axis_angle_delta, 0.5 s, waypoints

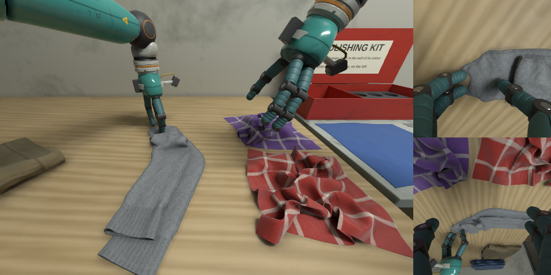R 484 -110 948, -1 47 -88, -100 0 1, 125, tips 0 -72 146, 12 71 146, -12 71 147. L 601 147 842, -6 -3 -100, -85 -52 6, 43, tips 0 31 145, 12 -30 146, -12 -29 146. Base. Head 0 33. Camera 197 0 1055, 84 0 -54, 0 -100 0

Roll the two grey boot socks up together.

right position: 0.0 0.0 0.0; gripper: 12.5; thumb: 0.0 0.0 -0.1; index: 0.0 0.1 0.0; middle: 0.0 0.0 0.0
left position: -0.1 0.0 -0.8; gripper: 4.4; thumb: 0.0 -0.1 0.0; index: 0.0 0.1 0.0; middle: 0.0 0.0 0.0
